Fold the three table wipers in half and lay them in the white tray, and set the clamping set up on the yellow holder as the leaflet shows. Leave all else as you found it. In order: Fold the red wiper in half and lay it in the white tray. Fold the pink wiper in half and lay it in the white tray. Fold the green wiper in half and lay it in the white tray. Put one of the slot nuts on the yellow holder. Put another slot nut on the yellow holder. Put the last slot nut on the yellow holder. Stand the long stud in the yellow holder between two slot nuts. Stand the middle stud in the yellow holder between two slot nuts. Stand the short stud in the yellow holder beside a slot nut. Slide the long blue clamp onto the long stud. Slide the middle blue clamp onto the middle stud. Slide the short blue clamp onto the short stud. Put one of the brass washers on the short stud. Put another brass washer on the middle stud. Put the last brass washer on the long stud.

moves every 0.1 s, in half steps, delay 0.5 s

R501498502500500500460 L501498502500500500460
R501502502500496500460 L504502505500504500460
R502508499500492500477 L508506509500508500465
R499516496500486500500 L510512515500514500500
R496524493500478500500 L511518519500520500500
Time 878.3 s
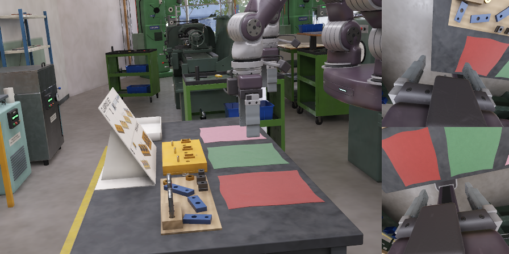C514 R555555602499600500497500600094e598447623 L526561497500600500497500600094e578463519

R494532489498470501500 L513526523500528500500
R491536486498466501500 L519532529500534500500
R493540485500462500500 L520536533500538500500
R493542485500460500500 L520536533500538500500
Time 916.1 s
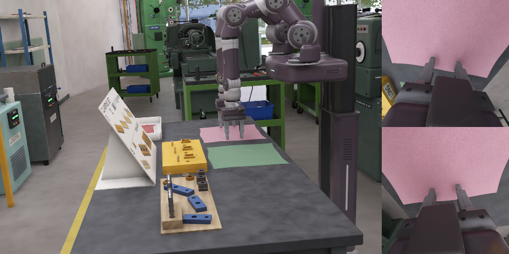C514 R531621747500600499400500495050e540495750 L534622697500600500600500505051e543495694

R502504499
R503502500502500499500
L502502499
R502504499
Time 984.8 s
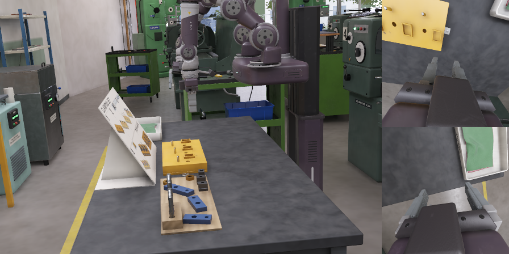C514 R479579792488592463401487500094e524472791 L492585679500600500493500600040e508460678

Re498500504
hold
hold
hold
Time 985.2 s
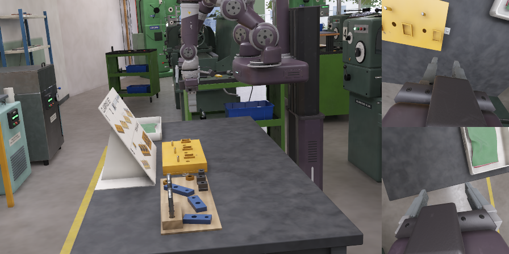C514 R487575801492588453400491500094e526472799 L492585679500600500493500600040e508460678

hold
B500502500
B500509500
B500519500
B501530500
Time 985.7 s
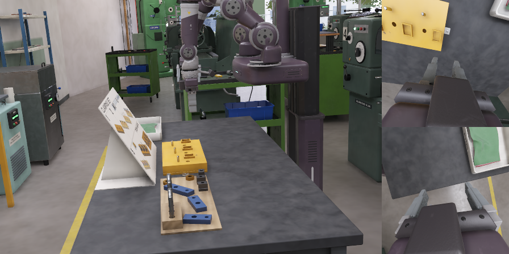C514 R488574803493587452400492500094e526472800 L492585679500600500493500600040e508460678

R502496490502500499500 B501540499
B501549499
B501556499
B501561500
B501565500
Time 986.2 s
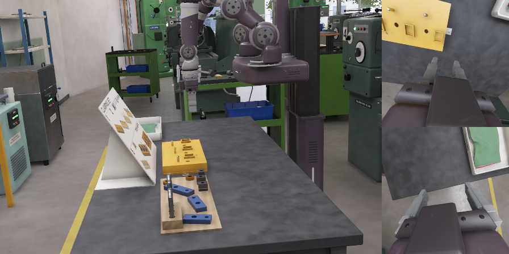C514 R488575800493587452400492500094e526471796 L492585677500600499493501600040e508460674

B502568499
B502570499
B501570499
B501568499
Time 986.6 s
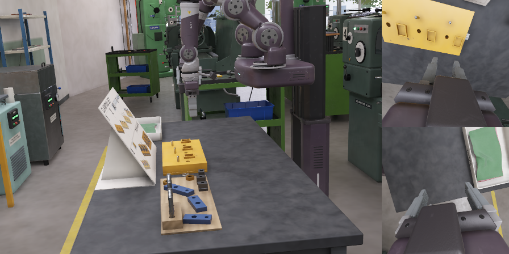C514 R489575780494588452400493500094e527472777 L492585656500600500493500600040e508460654

B501565499
R503498500 B501559500
B501552500
B501545499
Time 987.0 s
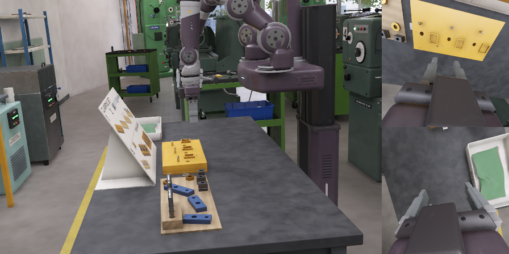C514 R490575751494588452400493500094e527472749 L493585628500600500493500600040e508460626

B501536499
B501526500
B501515500
hold
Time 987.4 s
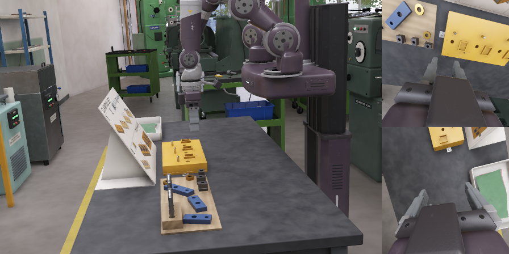C514 R490574723494588452400493501094e528472721 L493585600500600500493500600040e509460599

hold
hold
hold
hold
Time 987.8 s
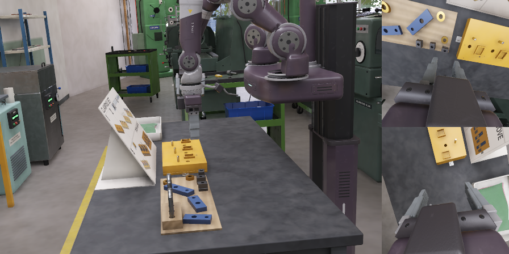C514 R491574707493588452400493501094e528472705 L493585584500600500493500600040e509460583

L503508497e506510501
Re502502499 L504518499500502500500
L507526502500504500500
L508534504500506500500
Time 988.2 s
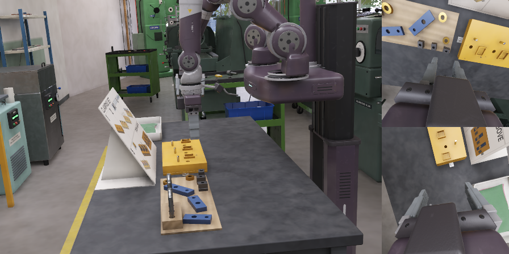C514 R490575707493587452400493501094e528472704 L493585584500600500493500600040e509460582

L511550504500506500500e470544507
L511556504501508502500
L511558504501508502500
L512558505501508502500
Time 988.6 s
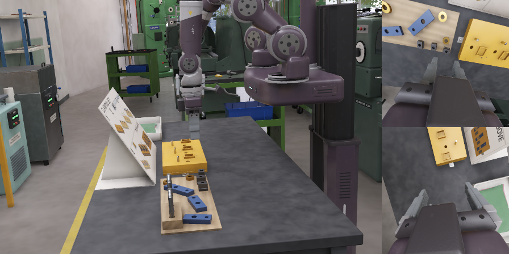C514 R491575707493588452400493501094e528472704 L494587584500600500494500600040e509462582

L509560505500506500500
L507560502500504500500
L504552499
L504542499
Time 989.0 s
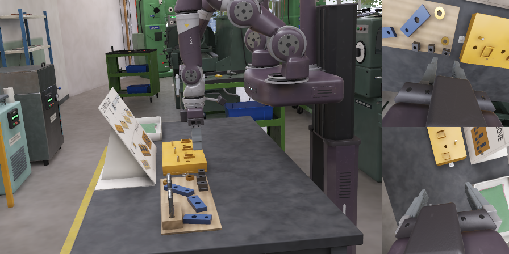C514 R490575707493588452400493501094e529472704 L495597585500600500499500600040e502471584

L502530499
L502522499
hold
L502502499
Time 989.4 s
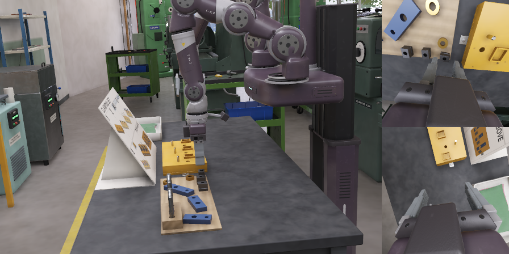C514 R490574707493588452400493501094e529472704 L497610586501600500503500600040e494483585

hold
hold
hold
hold
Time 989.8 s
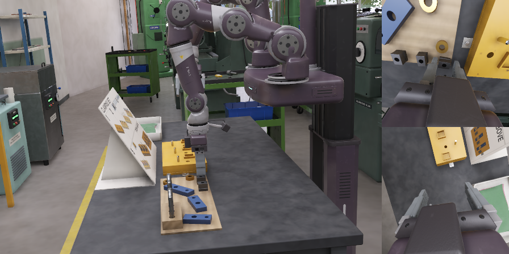C514 R491574707493588452400493501094e529472704 L497618586500600500503500600040e491491586

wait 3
L503500497
L502502496
L502500496
hold
hold
L502500499500500500492
hold
hold
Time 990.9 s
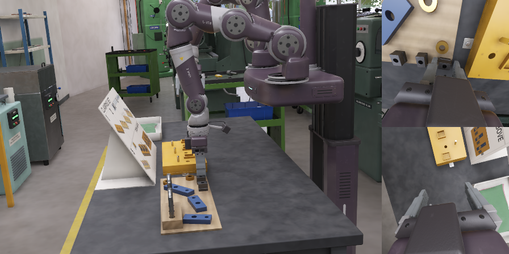C514 R490574707493588452400493501094e529472704 L497619586500600500503500600040e491492586

L502498499500500500492
hold
L502498499501500502492
hold
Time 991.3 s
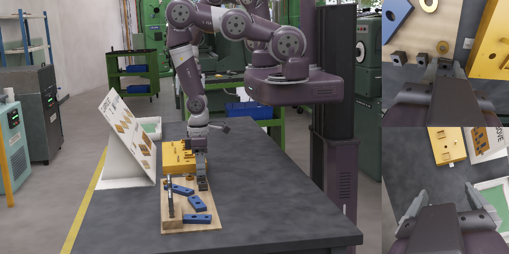C514 R491574707493588452400493501094e529472704 L497619585500600500503500600037e491492585

hold
hold
hold
hold
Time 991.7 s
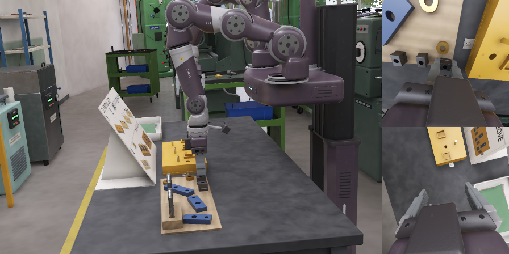C514 R490574707493588452400493501094e529472704 L497619585500600500503500600028e491492585

hold
L503494497
L503488497
L502482499
L500478500
L502472499
L503468500500502500500
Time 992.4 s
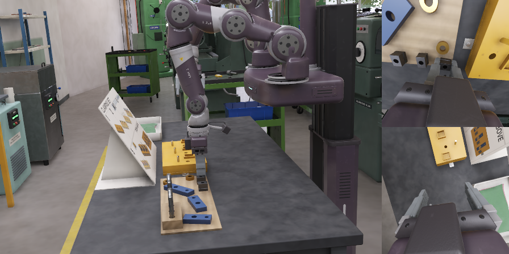C514 R490574707493588452400493501094e529472704 L497619585500600501503499600028e491492585

L500466500500512500500
L501466502500524500500
L501468504500532500500
L498470510500536500500
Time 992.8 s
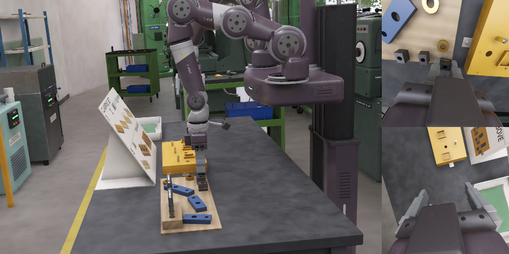C514 R490574707493588452400493501094e529472704 L497615585500600501503499600028e492489585

L496474517500538500500
L495478522500538500500
L495484525500536500500
L495488528500536500500
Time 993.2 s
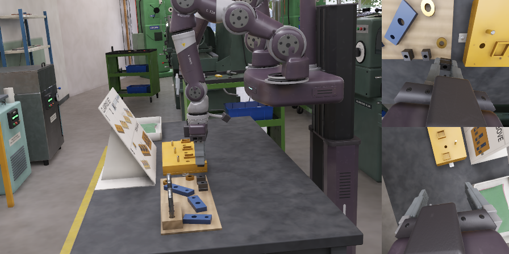C514 R490574707493588452400493501094e529472704 L497608586500600501515500599028e495482585

L493490529500538500500
L493492529500538500500
L493496529500538500500
L495498528500538500500
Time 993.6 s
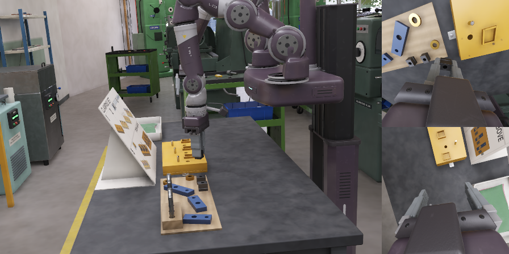C514 R490574707493588452400493501094e529472704 L496603590500600500542500591028e499476588

L493498529500538500500
L495498528500538500500
L493500529501538502500
L494500531503538500500
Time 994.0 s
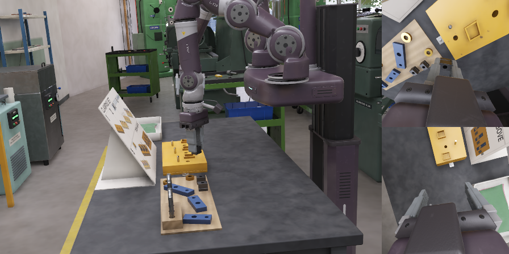C514 R490575707493588452400493501094e529472704 L494601597500600500565500576028e501475594

L496500529502536499500
L495500528502536499500
L493500529501538502500
L491500530501538502500
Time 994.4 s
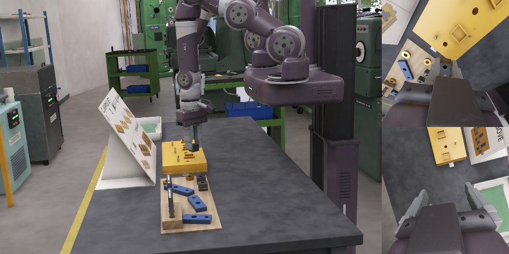C514 R490575707493588452400493501094e529472704 L492601603500600499584500555028e502475599

L493502529500534500500
L495504528500528500500
L493510526501516502500
L495516522
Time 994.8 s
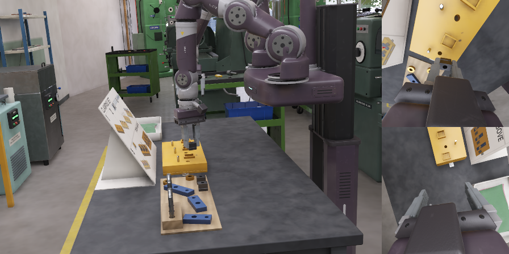C514 R490575707493588452400493501094e529472704 L490601610501600500595499530028e503476603

L499518511
L501518502
L502514499
L502510499
